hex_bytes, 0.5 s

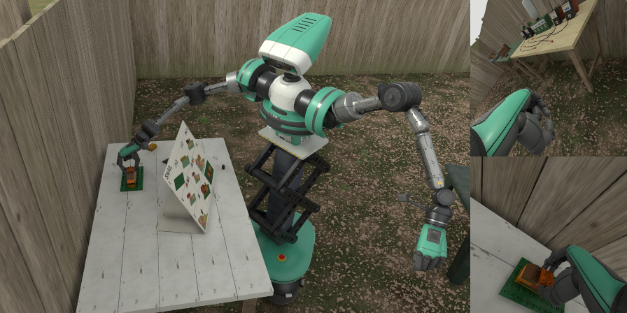R -418 926 1254, 0 100 -2, -99 -1 -14, 26, tips 15 23 124, 26 62 125, 6 64 125, -10 43 56, -22 42 51. L 591 827 695, 1 100 1, 40 -1 92, 0, tips 17 -37 106, 18 -57 108, 6 -43 74, -10 -40 66, -21 -39 59. Base. Camera 1001, 3 55 83, 100 -5 0

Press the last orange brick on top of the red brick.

8017F6882800800800E37800800800800800800800800800800800800800800800800800800800800800FF3800800800800800800800800800800800800800800800800800800
